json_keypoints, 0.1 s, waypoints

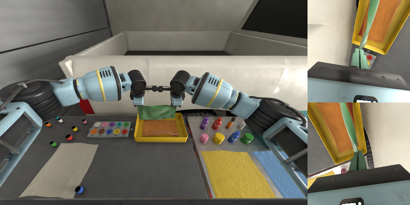R 585 -116 226, 33 0 -94, 94 1 33, 2. L 585 75 230, 34 1 -94, -94 0 -34, 2. Base. Head 0 40. Camera 120 0 636, 77 0 -64, 0 -100 0
{"right": {"points": [545.0, -115.2, 339.7, 574.3, -115.8, 222.8, 595.2, -115.7, 230.2]}, "left": {"points": [544.3, 74.5, 342.6, 574.6, 75.3, 226.0, 595.1, 75.3, 233.4]}, "base": [0.0, 0.0, 0.000], "head": [-0.002, 0.697]}

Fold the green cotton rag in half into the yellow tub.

{"right": {"points": [573.1, -132.0, 336.7, 599.1, -132.7, 219.1, 618.2, -132.4, 225.0]}, "left": {"points": [571.0, 57.7, 338.1, 597.4, 59.0, 220.6, 617.9, 59.1, 227.2]}, "head": [-0.003, 0.697]}
